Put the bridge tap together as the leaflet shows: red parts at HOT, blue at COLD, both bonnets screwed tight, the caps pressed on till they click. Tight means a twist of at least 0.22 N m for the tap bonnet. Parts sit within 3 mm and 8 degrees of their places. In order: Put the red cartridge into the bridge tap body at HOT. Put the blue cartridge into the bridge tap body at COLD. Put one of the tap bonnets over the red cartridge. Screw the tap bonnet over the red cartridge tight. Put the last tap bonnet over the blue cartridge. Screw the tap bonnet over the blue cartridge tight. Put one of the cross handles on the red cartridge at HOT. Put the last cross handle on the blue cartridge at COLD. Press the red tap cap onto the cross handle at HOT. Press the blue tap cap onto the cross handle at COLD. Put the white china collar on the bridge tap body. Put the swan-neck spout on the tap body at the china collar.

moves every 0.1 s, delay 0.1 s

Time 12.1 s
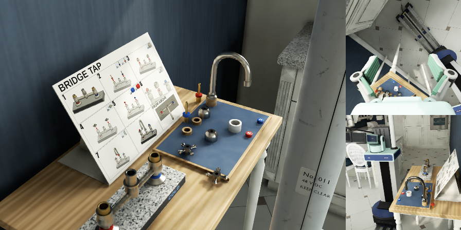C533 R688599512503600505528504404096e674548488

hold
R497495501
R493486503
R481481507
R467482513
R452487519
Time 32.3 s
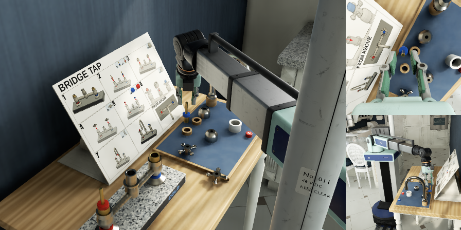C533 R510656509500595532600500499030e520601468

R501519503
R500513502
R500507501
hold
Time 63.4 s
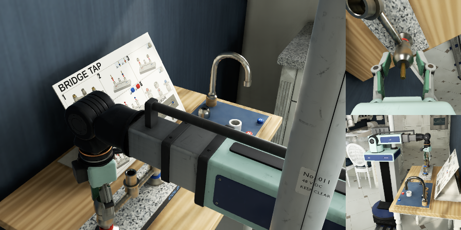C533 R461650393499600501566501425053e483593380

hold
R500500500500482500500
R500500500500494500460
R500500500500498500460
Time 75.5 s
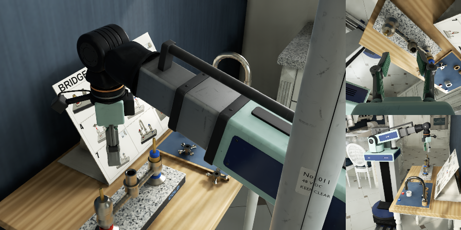C533 R470622410499600500480500598056e490571395

R534504567500484500500
R534506567501484500500
R534506566501483500500
R534506566501483499500
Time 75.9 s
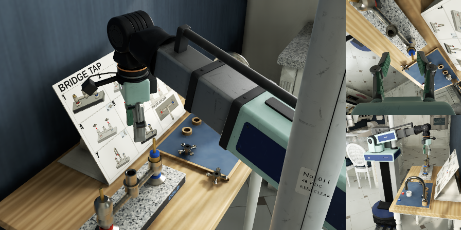C533 R480623431499600500464500593056e497572413

R534506566501483499500
R534506567500483499500
R534506566500482500500
R534506566500482500500
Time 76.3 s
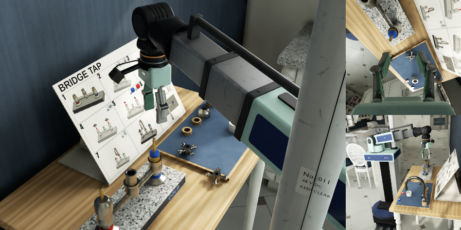C533 R489625448499600500449500586056e503572426

R534506566501482500500
R534506566501482499500
R534506567501483499500
R534506567501483499500
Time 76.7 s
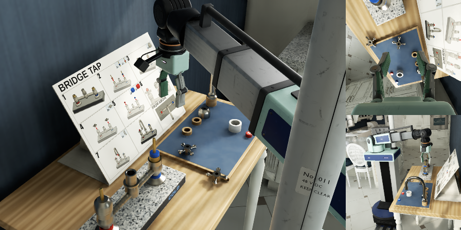C533 R500627471499600500432500573056e512574449

R534506566500483500500
R534506566500483500500
R534506566500484500500
R534507566501484500500
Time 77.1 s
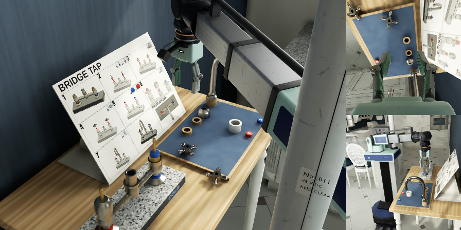C533 R511629491499600499420500560056e520575469

R533510565501485499500
R532519562501485499500
R529529557500486499500
R523544545500487500500
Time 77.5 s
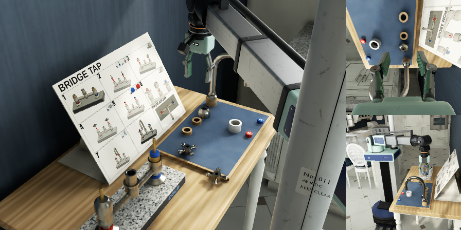C533 R519632509500600500412500548056e526577483

R516555532500488500500
R510559518500490500500
R505556509501492500500
R502547503
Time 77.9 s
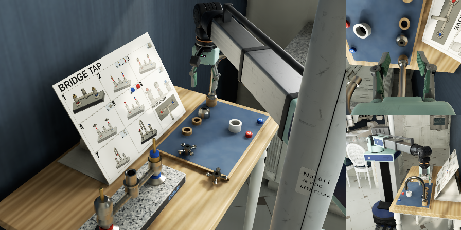C533 R524650519500600499407500536056e531594495

R500538501501497500500
R500525500
hold
hold
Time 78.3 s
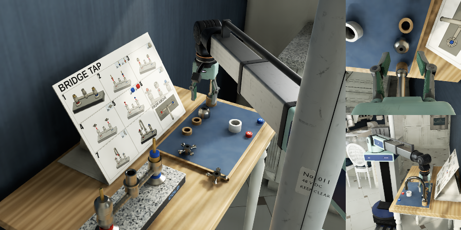C533 R525660519500600500406500533056e531602495

hold
hold
R500501500
R502506498
R503513496
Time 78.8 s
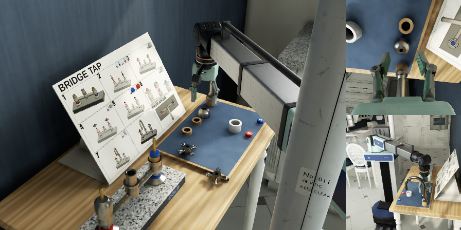C533 R525661519500600500406500533056e531603495

R504522496
R502528497
R501527499
R500523500
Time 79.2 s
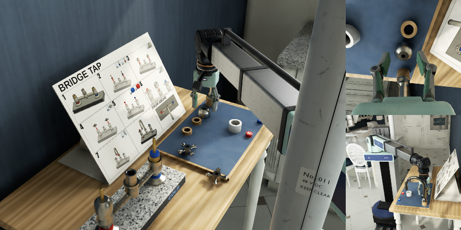C533 R525667518500600500406500533056e532607494

R500515500
R500509500500500500460
R500504500500500500460
R500502500499500500460
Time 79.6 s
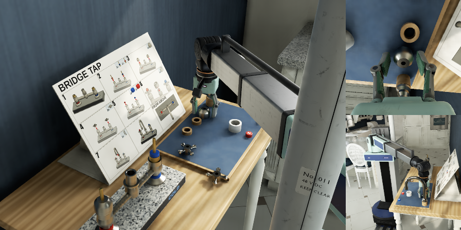C533 R525672518500600500406500533048e532612494

R500501500500500500460
R500499500
R498491496500500500500
R495482489
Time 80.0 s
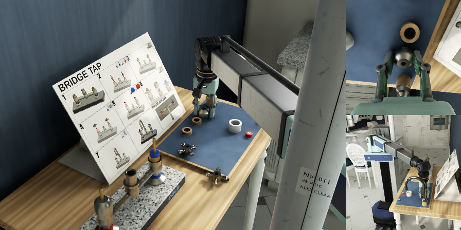C533 R525671518500600500406500533040e532612494

R489473476
R483469463
R476467449
R472466439
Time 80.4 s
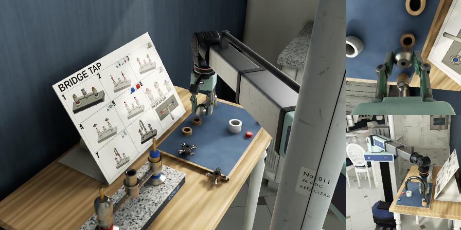C533 R521663509500600500406500533040e529605485

R468465432
R467466429500498500500
R469469434499486500500
R474473442499472500500
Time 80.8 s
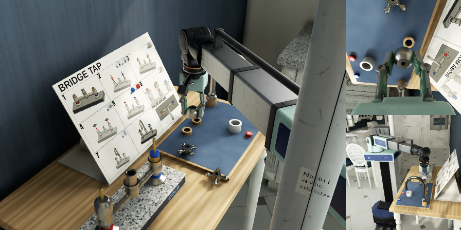C533 R512653488500600500405500531040e521596465

R479478453499455500500
R482482462499444500500
R485485468500437500500
R487487472500434500500
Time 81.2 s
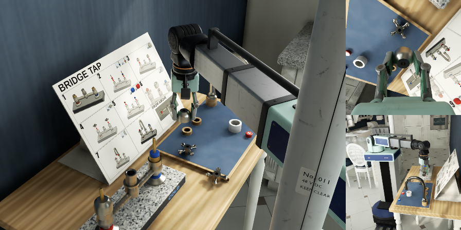C533 R506647476500600500401500488040e517591455

R488487474500433501500
R489488475500432500500
R489488476499432500500
R489489477499432500500
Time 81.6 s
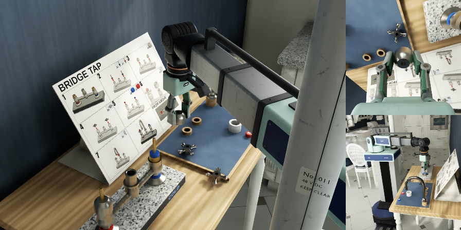C533 R502643467500600500439500421040e514587445

R489489478499432500500
R489489478500432501500
R490489478500432501500
R490489477500432501500
